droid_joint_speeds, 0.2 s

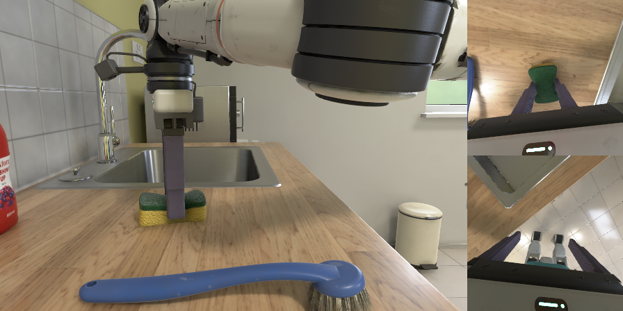R joints 126 0 -90 78 -55 97 -100, 366 68 1104, 0 0 -100, 0 -100 0, 128. L joints 82 76 -71 90 -92 102 -108, 433 495 931, 0 1 -100, 86 -50 0, 48. Torso joints 309. Camera 50 750 1085, 70 -70 -18, -71 -71 -1

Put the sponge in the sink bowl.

[0.00, -0.01, 0.00, -0.02, 0.00, 0.00, -0.01, 0.00, -0.01, -0.06, 0.00, -0.20, -0.05, -0.01, -0.15, 0.64, 0.000]
